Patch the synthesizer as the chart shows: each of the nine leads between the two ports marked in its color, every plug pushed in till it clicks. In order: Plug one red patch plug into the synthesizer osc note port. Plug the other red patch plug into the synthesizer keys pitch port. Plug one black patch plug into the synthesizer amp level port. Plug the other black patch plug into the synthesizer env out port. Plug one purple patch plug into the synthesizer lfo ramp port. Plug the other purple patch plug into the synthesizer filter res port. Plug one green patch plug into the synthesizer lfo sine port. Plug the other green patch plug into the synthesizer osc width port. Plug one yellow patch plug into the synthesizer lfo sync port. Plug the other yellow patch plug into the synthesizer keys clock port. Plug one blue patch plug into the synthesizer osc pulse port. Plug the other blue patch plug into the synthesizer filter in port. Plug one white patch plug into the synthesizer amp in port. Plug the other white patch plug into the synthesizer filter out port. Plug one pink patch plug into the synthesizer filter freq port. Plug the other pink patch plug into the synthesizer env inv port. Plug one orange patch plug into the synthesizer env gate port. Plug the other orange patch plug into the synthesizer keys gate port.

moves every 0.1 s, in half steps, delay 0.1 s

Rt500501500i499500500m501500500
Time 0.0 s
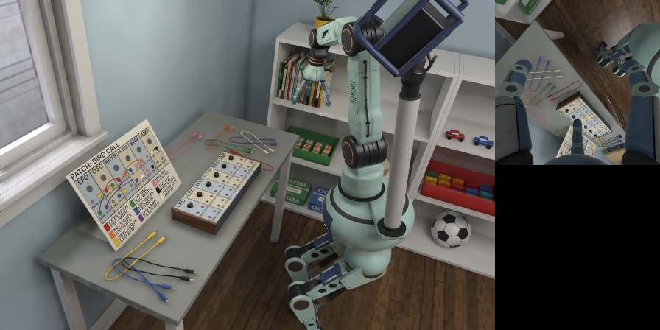C535 R577684635500600500500500400142t500418647i571541647m429541647e592592555

R500512500t500512500i490494500m510494500
R500530500
R500530500t500510499i491495499m509495499
R500514500t500507499i491495499m509495499
Rt500506500i490495500m510495500
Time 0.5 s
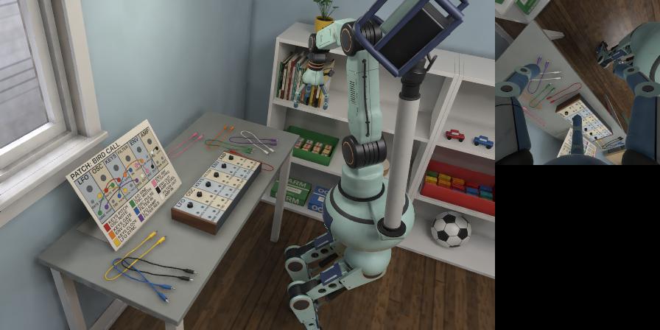C535 R577688635500600499500499400121t500431647i559534647m441534647e592593557

Rt500505500i490494500m510494500
Rt500506500i489494500m511494500
Rt500507500i490494500m510494500
Rt500508500i490494500m510494500 B503500498
Rt500509500i490494500m510494500 B515500491
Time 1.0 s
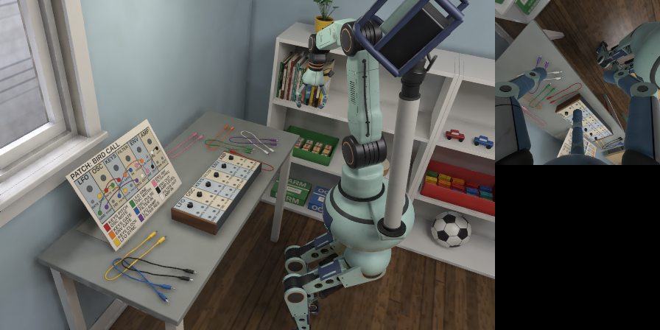C535 R577689635500600500500500400090t500441646i544525647m456525647e592593557

Rt500509500i490494500m510494500 B531500481
Rt500509500i490494500m510494500 B544499473
Rt500511500i490494500m510494500 B550499469
Rt500512500i489494500m510494500 B547499472
Rt500512500i489494500m511494500 B538500477
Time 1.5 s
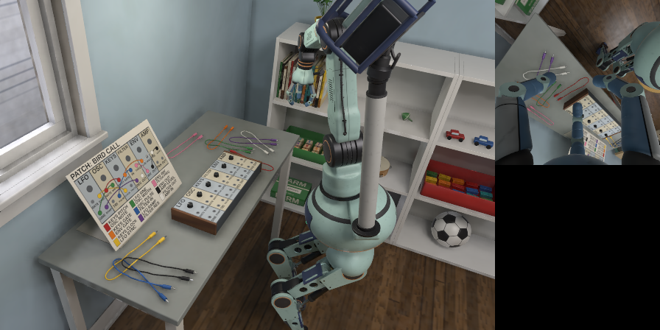C535 R565689638500600499492499400057t500457647i529517647m471517647e576593558

Rt500512500i489494500m511494500 B521500486
Rt500512500i491494500m510494500
Rt500512500i495497500m505497500
Rt500512500i497498500m504498500
Rt500503499i494497498m506497498
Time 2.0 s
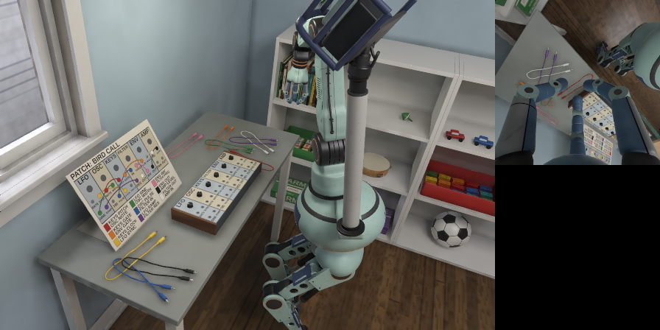C535 R562689639500600499488499401025t500476647i516509647m484509647e566593559

Rt500510495i483490491m517490491
Rt500503499i497498498m503498498
Rt500509497i492495495m508495495
Rt500513495i487494492m513493492
Rt500496502i505503503m495503503
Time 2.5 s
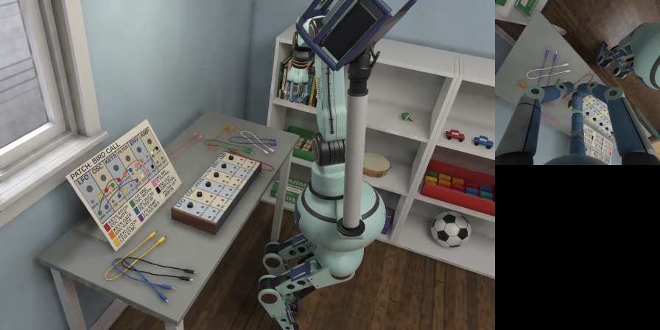C535 R561689639500600500488500401005t500485644i508504643m493504643e566593559

Rt500494504i509506505m491507505
R500504500
R500514500e500514500
R500530500m498501501e498530499
R503542499e497540501
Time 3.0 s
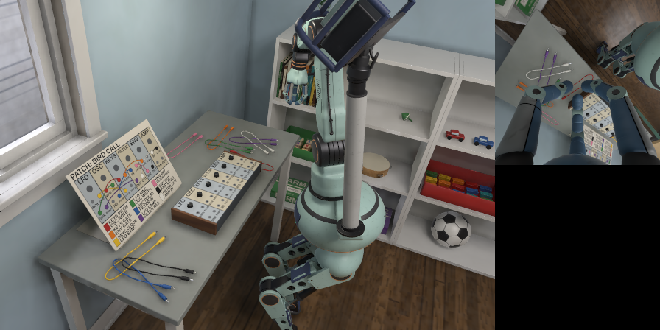C535 R561690639500600500488500401016t500483646i514507646m486508646e566594559

R500550500i500501500e496540505
R498548499e494540504
R499538502e496538500
R500536500e495540498
R498542499e494542499
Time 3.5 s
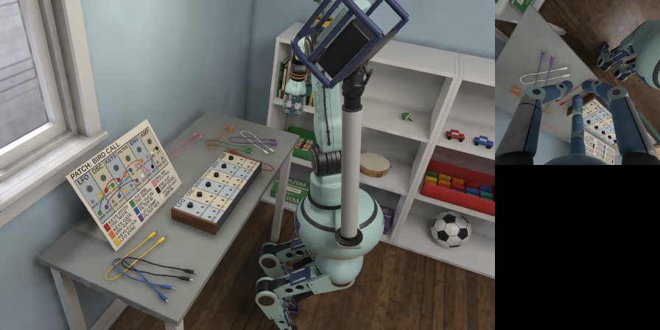C535 R561703639500600499488499401018t500483646i515508647m485509647e565605560

R498540499e492542499
R497532501501502498500e491544496
R500516500e494532493
hold
hold
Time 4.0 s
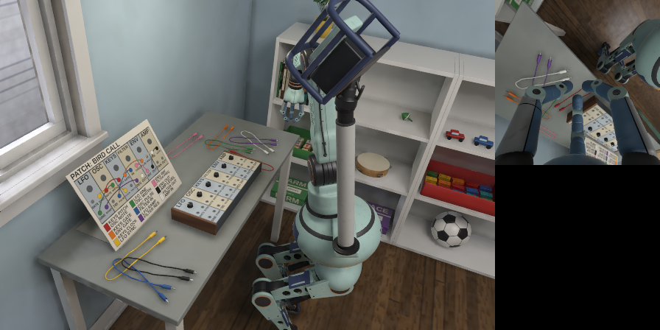C535 R561711639501600500488500401018t500483646i515508647m485509647e563615559

hold
hold
R479504497
R458506497500508500500
R448508495502534501500
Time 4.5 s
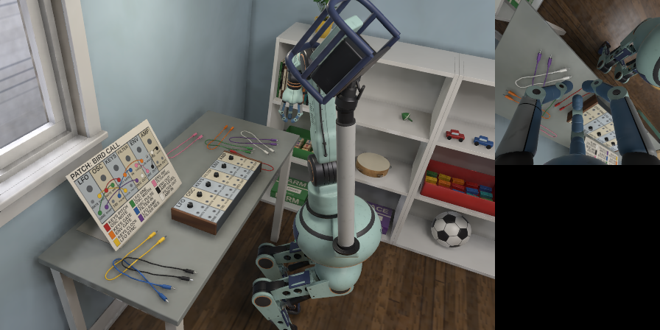C535 R559711638501600500488500401018t500483646i515508647m485508647e563615559

R446508494502560501500
R448508495503576499500
R450508495505586498500
R452508494505590498500
R456506496503590499500
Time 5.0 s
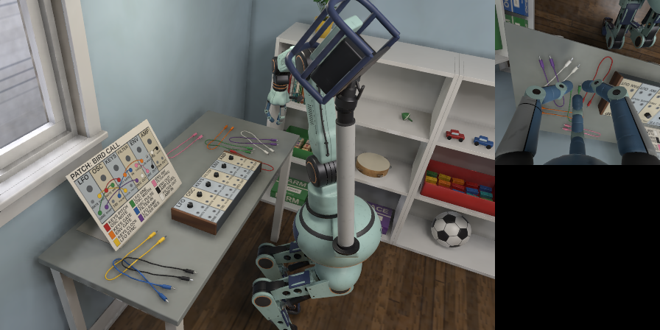C535 R544713637503600502431504428018t500483646i515508647m485508647e560616559

R458506497501590498500
R460506496502588496500
R462506497502590496500
R464506497500590496500
R464506497499588497500
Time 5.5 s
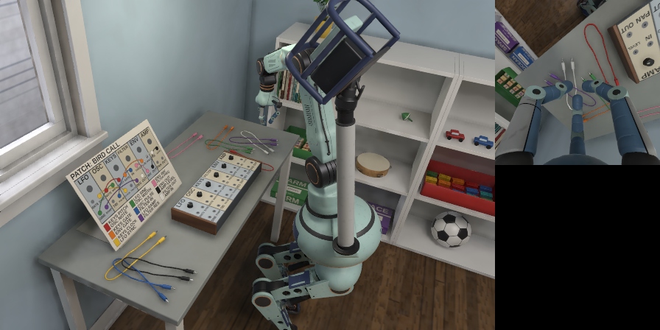C535 R533715636508600499400508504018t500483646i515508647m485508647e557618562

R464506497499590497500
R466506498497590497500
R468506499497588497500
R466506498496590498500
R467504496496590498500
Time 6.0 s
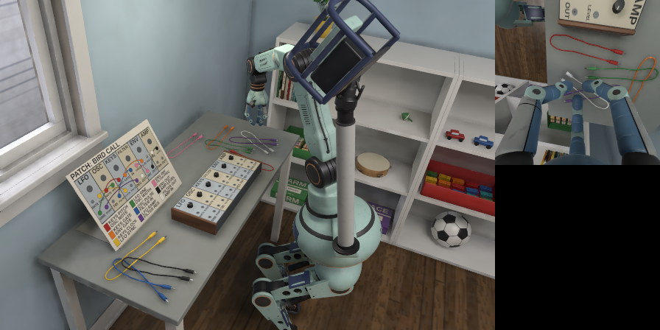C535 R524716636508599491431512571018t500483646i515508647m485508647e552621568

R469504497496590498500
R469506497496588500500
R469508497495590502500
R469510497495590502500
R469512497495590502500
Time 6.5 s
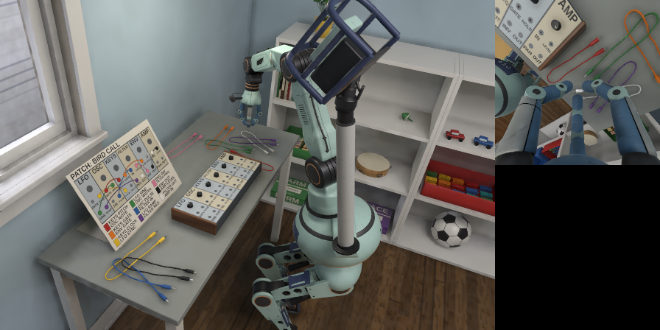C535 R514718634497599483516517597018t500483646i515508647m485508647e550623572

R469514497495588502500
R469516495496588505500
R471520496498590505500
R471524496498590505500
R471530496498590505500
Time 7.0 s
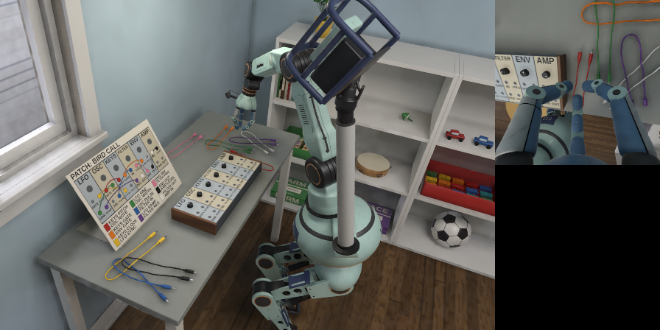C535 R505723634482598489582521552018t500483646i515508647m485508647e550623571

R474536495498588504500
R478540495500588504500
R483544495500584504500
R489544495500572504500
R493546497502554505500
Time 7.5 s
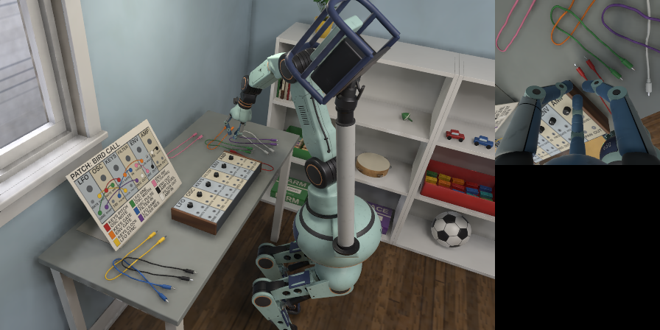C535 R499734633476597505594525477018t500483646i515508647m485508647e549622568

R494540499501532503500
R496532500500516500500
R498522499
R501512498
R500506500
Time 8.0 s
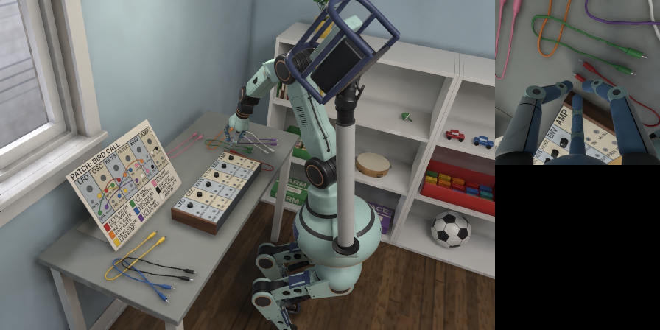C535 R498742633476596511586526457018t500483646i515508647m485508647e546624570

hold
hold
hold
R503514512500504500500
R507530523500508500500
R509544528500508500500
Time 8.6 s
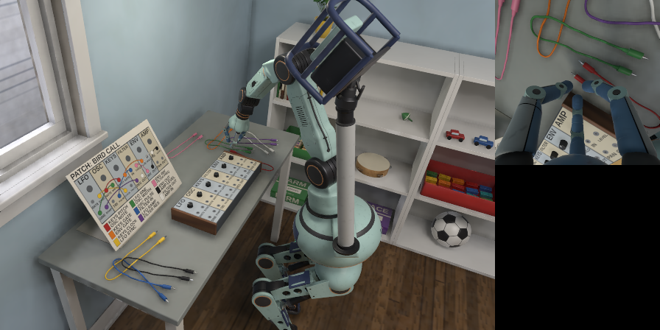C535 R498744634476596512586526456018t500483646i515508647m485508647e545625571

R509550524502506501500
R506546516502504501500
R503538508
R501526503
R501516498
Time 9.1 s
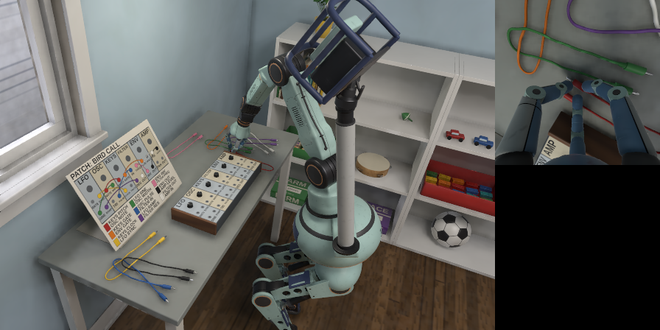C535 R500755639477596513584527453018t500483646i515508647m485508647e541631579

R501506498
R500504500
hold
hold
hold
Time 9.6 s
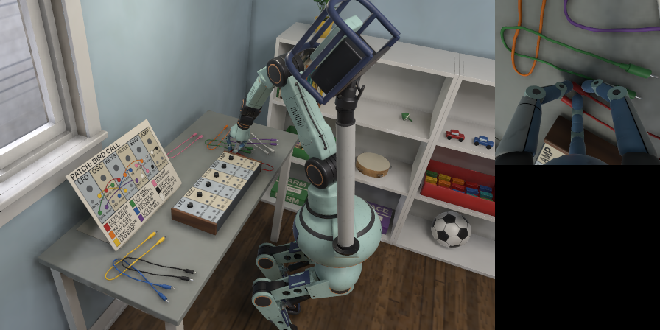C535 R500758639476596513584527452017t500483646i515508647m485508647e540632580

hold
R502504501t500500501
R499504502
R497504503
R495504502
R495506502
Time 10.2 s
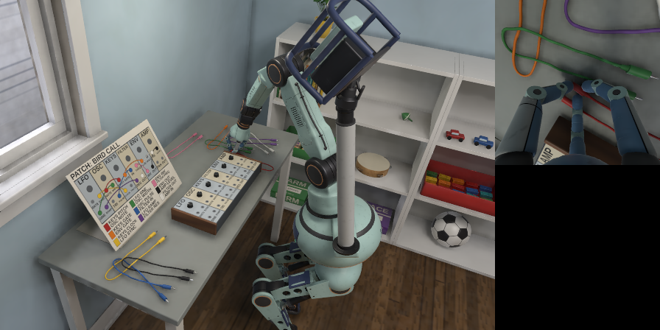C535 R500757640476596514584527453017t500484646i515508647m485508647e540632580

hold
Rt500499500
hold
hold
hold
R500504500t500499501i486492495m515492494
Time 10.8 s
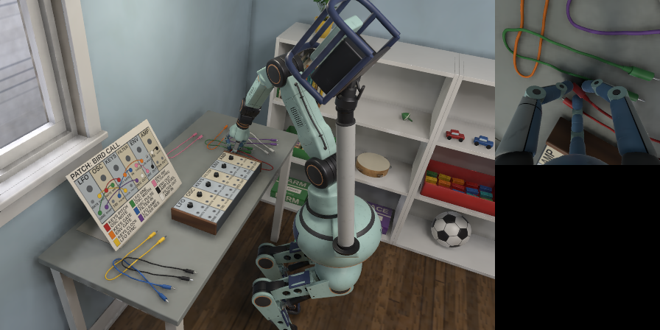C535 R499758640476596514584527453017t500483646i515508647m486508647e540632581

hold
Ri486492494m512493495
Ri483492491m511495495
Rt500501500m511497495
Ri485494492
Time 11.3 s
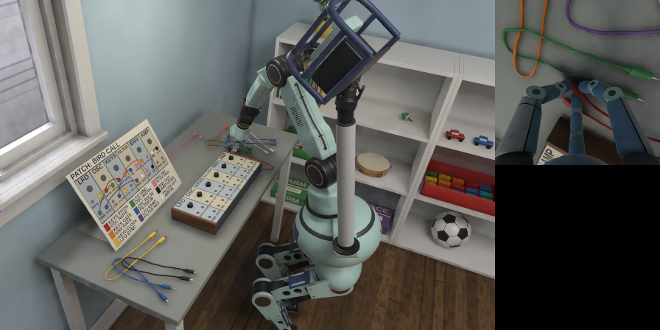C535 R499758640476596514584527453012t500482647i511505647m488504647e540632580

Rm513498494
Ri486494492
hold
hold
R500482500
R501458498
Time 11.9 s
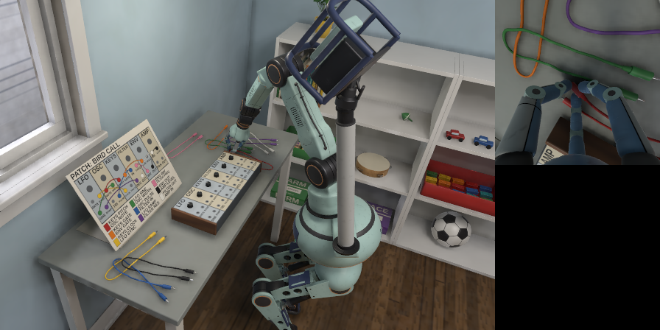C535 R499758640476596514584527453012t500481647i511504646m488504647e540632580

R503428497
R508408492498500499500i486496493
R509396489497500497500
R510392487495500491500
R513390486493500490500i486497493
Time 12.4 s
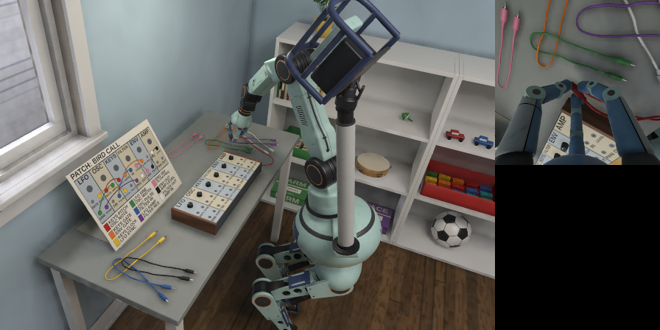C535 R501738638477596513584526452012t500482648i510503646m488504647e547624570

R512390488493500490500
R509386489494500489500
R507390490492500488500
R507390488490500487500
R508390486490500487500
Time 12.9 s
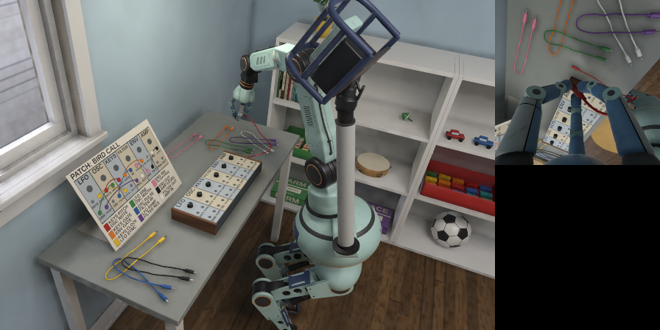C535 R504707635486599508586516451012t500482648i510503646m488504647e554618559

R511388479490500487500
R514394473492500488500
R514396467492500488500
R517400462492500488500
R518404460491498490500
